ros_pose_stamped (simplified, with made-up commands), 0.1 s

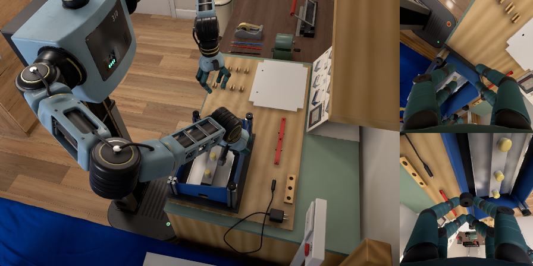R 485 -59 981, 9 38 -92, -98 20 -1, 17, tips 18 -17 130, 19 17 130, -19 5 130, -19 -5 130. L 353 159 1013, 7 -9 -99, 78 63 0, 33, tips 19 24 131, 19 -25 131, -19 -25 131, -19 24 131. Base. Camera 588 -615 1793, -23 56 -79, 96 27 -9
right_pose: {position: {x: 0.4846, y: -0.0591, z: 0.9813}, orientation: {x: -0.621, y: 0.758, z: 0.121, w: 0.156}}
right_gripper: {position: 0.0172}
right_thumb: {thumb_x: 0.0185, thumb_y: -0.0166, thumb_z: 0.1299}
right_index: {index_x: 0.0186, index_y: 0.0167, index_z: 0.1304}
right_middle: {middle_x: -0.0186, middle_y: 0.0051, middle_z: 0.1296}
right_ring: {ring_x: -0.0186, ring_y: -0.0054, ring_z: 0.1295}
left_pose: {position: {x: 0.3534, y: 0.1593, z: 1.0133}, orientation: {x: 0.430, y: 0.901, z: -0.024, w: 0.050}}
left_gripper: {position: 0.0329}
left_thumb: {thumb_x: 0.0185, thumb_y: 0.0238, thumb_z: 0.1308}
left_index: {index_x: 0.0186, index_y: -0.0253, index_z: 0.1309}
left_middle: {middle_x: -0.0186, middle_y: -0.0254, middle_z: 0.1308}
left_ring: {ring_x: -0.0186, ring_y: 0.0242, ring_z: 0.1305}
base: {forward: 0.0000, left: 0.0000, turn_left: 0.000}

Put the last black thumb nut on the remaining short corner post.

right_pose: {position: {x: 0.4227, y: -0.0895, z: 0.9811}, orientation: {x: -0.703, y: 0.683, z: 0.142, w: 0.138}}
right_gripper: {position: 0.0024}
right_thumb: {thumb_x: 0.0185, thumb_y: -0.0037, thumb_z: 0.1249}
right_index: {index_x: 0.0186, index_y: -0.0062, index_z: 0.1194}
right_middle: {middle_x: -0.0186, middle_y: -0.0147, middle_z: 0.1178}
right_ring: {ring_x: -0.0186, ring_y: 0.0143, ring_z: 0.1177}
left_pose: {position: {x: 0.3238, y: 0.1063, z: 0.9920}, orientation: {x: 0.305, y: 0.952, z: -0.005, w: 0.017}}
left_gripper: {position: 0.0351}
left_thumb: {thumb_x: 0.0185, thumb_y: 0.0257, thumb_z: 0.1312}
left_index: {index_x: 0.0186, index_y: -0.0263, index_z: 0.1315}
left_middle: {middle_x: -0.0186, middle_y: -0.0259, middle_z: 0.1313}
left_ring: {ring_x: -0.0186, ring_y: 0.0261, ring_z: 0.1312}
base: {forward: 0.0000, left: 0.0001, turn_left: 0.000}
